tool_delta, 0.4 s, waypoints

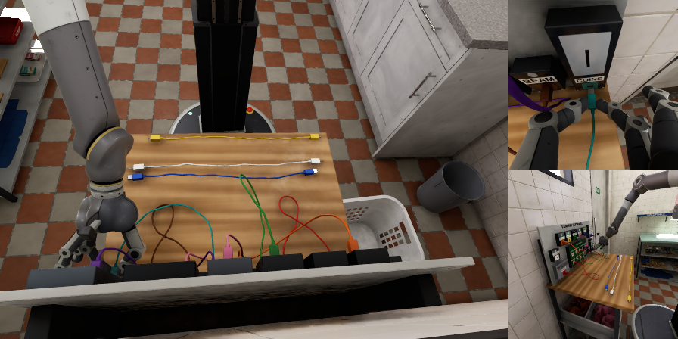R -236 694 113, -2 73 -69, -100 4 7, 11, tips 0 -20 176, 30 94 176, 0 14 178, -30 94 177. Camera 1565, 10 88 47, 99 -11 0

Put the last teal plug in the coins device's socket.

R507498508500500500490t500510497i500500500m500487495r500499500
